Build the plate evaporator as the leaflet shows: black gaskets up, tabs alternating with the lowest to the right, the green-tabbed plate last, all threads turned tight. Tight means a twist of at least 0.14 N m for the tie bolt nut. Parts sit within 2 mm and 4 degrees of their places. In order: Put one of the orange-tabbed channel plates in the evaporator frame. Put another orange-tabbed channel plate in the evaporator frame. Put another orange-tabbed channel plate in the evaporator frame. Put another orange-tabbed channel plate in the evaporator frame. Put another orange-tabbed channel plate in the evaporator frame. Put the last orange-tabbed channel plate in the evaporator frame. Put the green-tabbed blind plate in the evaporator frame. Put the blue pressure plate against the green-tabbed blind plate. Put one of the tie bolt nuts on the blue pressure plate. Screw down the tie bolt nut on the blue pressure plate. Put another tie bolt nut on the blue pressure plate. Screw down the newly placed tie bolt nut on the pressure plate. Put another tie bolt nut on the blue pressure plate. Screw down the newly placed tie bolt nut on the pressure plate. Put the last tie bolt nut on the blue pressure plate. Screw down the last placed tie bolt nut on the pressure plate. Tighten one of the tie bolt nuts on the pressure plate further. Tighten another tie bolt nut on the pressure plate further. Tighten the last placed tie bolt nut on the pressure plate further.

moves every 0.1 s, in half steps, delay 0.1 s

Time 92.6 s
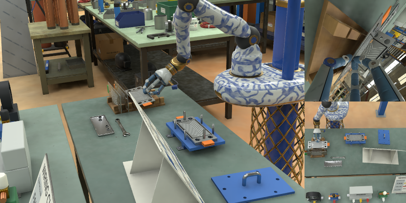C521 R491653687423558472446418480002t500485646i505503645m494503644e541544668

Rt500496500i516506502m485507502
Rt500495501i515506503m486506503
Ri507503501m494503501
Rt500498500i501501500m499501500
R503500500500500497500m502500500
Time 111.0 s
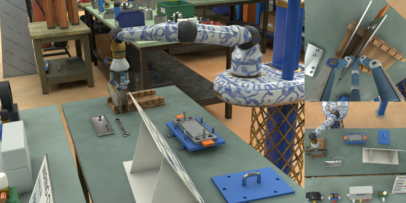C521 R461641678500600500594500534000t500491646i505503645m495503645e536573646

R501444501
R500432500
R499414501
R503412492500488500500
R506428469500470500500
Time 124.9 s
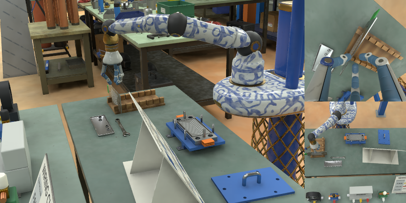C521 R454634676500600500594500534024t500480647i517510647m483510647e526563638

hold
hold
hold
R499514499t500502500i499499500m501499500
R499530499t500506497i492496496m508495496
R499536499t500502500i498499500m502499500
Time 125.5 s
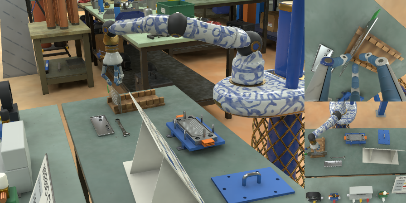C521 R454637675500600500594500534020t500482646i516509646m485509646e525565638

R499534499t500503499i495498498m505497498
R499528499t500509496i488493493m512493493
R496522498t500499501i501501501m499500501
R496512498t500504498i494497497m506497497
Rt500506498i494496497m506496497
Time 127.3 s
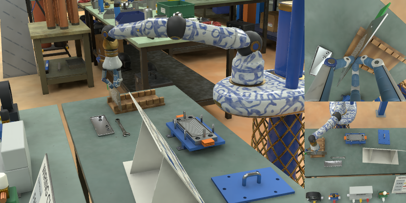C521 R453638675500600500594500534000t500490643i505504642m495504642e525566638

R501428501
R501416499500502500500
R506426494500512497500
R513450488499526493500
R522480479497544486500
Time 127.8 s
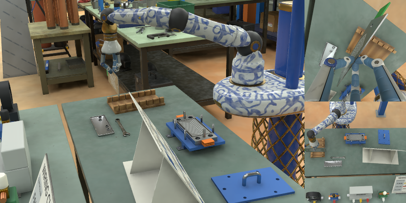C521 R455619674502600500597498525000t500490643i505504642m495503642e527558640

R530500471498562480500
R535512467496572479500
R539514466495574477500
R540514467492574477500
R539514468491576479500
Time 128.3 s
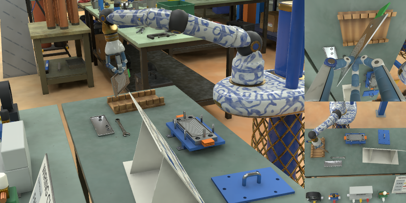C521 R463621666517598492594482470000t500490643i505504642m495503642e527560638

R538512467488576481500
R539512468483576483500
R539512477482574484500
R536512485481574485500
R531512498479576490500
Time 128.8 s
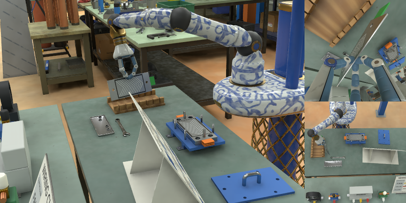C521 R474624657517592464544460420000t500490643i505503642m495503642e530556634

R528512512478576494500e510480499
R523510530477574497500e507482507
R519510543477574499500e504482516
R516512551477574502500
R517514553479574504500
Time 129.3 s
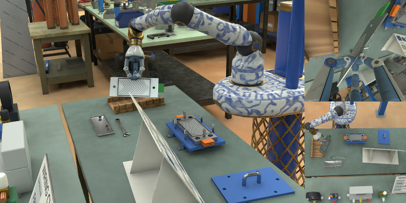C521 R479627663489583445490444418000t500490643i505503642m495503642e532552635

R517512553479574507500
R517512553480574511500e511480509
R517512553483576514500e511482500
R516514548484574515500e511482497
R515516544486570514500e509486497
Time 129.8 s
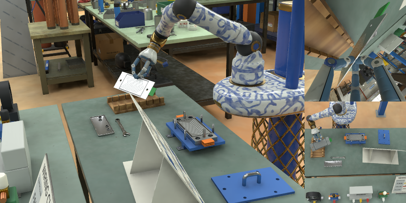C521 R482631678441568456447427457000t500490643i505503642m495503642e535545639

R513524540488562514500e503498494
R508534526493540510500
R503538511497518503500
R501526504500506500500
hold
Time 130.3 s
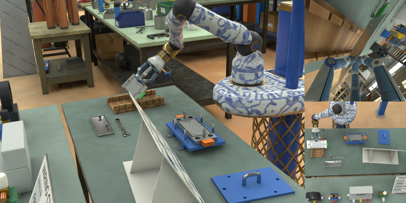C521 R483639685426562474442421480000t500490643i505503642m495503642e533548639

R501500499
hold
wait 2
R499498499
hold
hold
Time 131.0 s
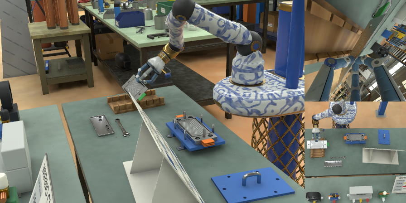C521 R483639685426562474442421479000t500490643i505503642m495503642e533548639

hold
R492516494
R485532490
R492540491
R503536500e483532505
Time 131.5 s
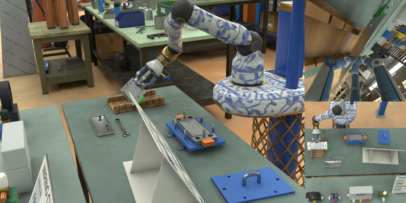C521 R481643683426562474442421479000t500490643i505503642m495503642e532550638

R508534503e483534505
R507536502
R504538502500500500500t500519488
R503536500
R500522500
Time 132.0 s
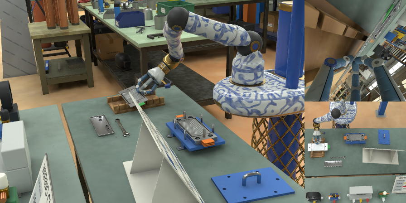C521 R482652684425561474443421480001t500487645i505504642m495504642e527558640

R500510500t500522486
hold
hold
R500500500500500500500
hold
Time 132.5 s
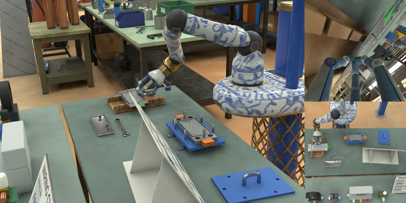C521 R483654684425560474443420480002t500487646i505504642m495504642e526560642

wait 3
Rt500518489i484490488m516490487
Rt500507496i497497498m502497498
Rt500497500i510504504m490504504
Rt500495501i513506505m487506505
Rt500495500m488505504
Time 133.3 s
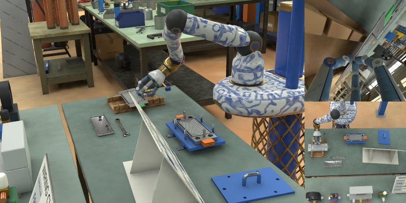C521 R483654684425560473443420480008t500484646i508505643m492505644e526560642

Rt500496501
R508498503500500497500m498501501
R520500506t500499500i501500500
R527496508i499500500
R525490509t500498500i501501500m499501500
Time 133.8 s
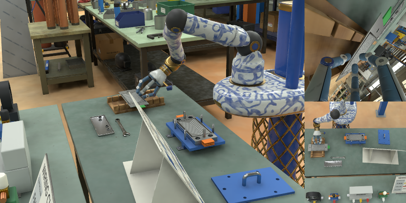C521 R486654685426561474442421480025t500479647i518510646m482509647e526560643

R515472505502500496500t500493500i506504500m494504500
R506454500505500487500t500488500i511507500m489507500e525458471
R485460484509500469500t500485500i514509500m486509500e538452436
R465478469515500449500t500483500i516509500m484510500e543462415
R451490461523500437500t500483500i517509500m483510500e539486408
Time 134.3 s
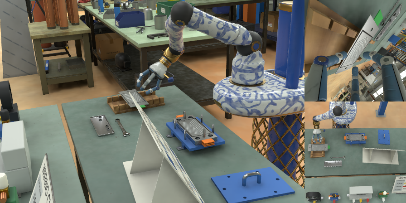C521 R486647684436573476431432476051t500466647i528517647m472516647e531552637

R449494461527500430500t500482499i517510500m483510499e520520420
R446496461527500430500t500482499i517510500m483509499e500550439
R449498463527500436500t500482500i517510500m483509500e482570464
R462508472521500450500t500482500i517510500m483509500
R478516483513500468500t500484501i516509500m484510500
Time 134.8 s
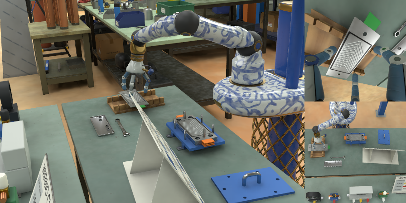C521 R475647675490599496406489466107t500438647i553531647m447530647e534559620

R492514491506500486500t500488500i512507499m488507499
R497506497502500496500t500492500
hold
hold
hold
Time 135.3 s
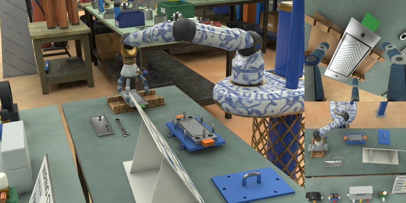C521 R474649673500600500406500466140t500422647i568539646m432539646e531566620

hold
R496514498500502500500
R493528496500504500500
R493530496
R496526498
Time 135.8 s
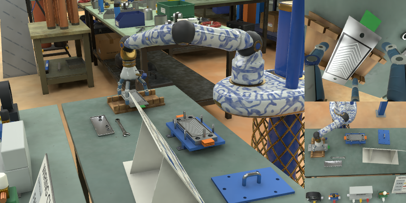C521 R473653673501600500405501468140t500422647i568539646m432539646e531568620

R499524499
R500522500
R500514500
hold
hold
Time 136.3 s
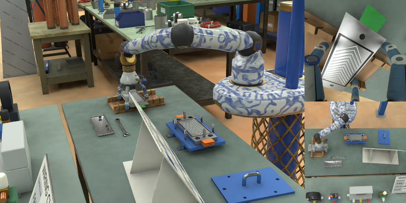C521 R473658673500600500405500468140t500422647i568539646m432539646e530571620

Rt500503500i497498500m503498500
Rt500509500i492495500m508496500
Rt500512500i489494500m511494500
Rt500510500i489494500m511494500
Rt500505500i490494500m510494500
Rt500497501i497498501m502498501
Rt500500502i496496502m504497502
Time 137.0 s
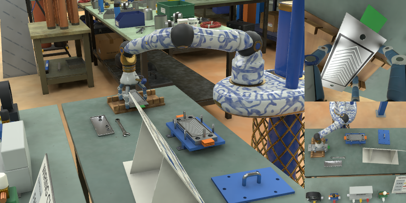C521 R473658673500600500405500468116t500431647i556533646m444533646e530571620

hold
Rt500508500i492494500m508494500
Ri493495500
Rt500508500
hold
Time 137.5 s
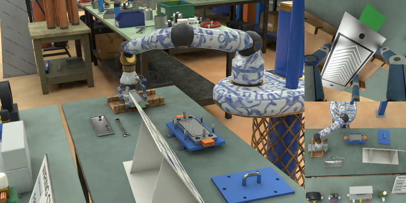C521 R473658673500600500405500468109t500430647i550531647m450531647e530571620

hold
R500488500
R500474500
R500458500
R501446499
R506432494500494500500
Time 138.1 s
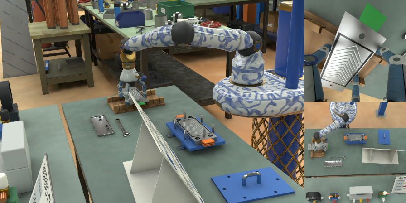C521 R472652673500600500405500468109t500430647i549531647m450531647e531567620

R514428486500484500500
R529448467500462500500
R544478450501442499500
R551494440501430499500
R554498438501428499500e552466453
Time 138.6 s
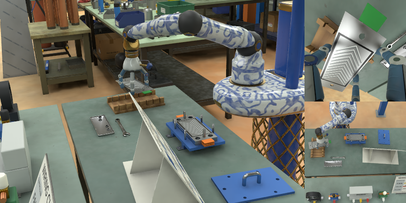C521 R478640666499600500417499445109t500430647i549531647m450531647e538557614

R555498439501428499500
R554498440501428499500
R552498439501428499500
R552498439501428499500
R552498439501430499500
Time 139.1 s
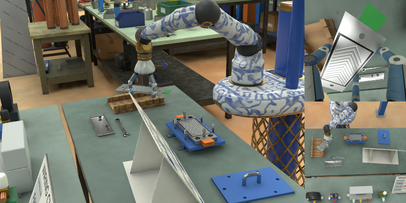C521 R492639650499600500469500405109t500430647i549531647m450531647e553547604

R554498438503428497500
R554498438501430499500
R554498440501430499500
R554498440501428499500
R552498439501428499500
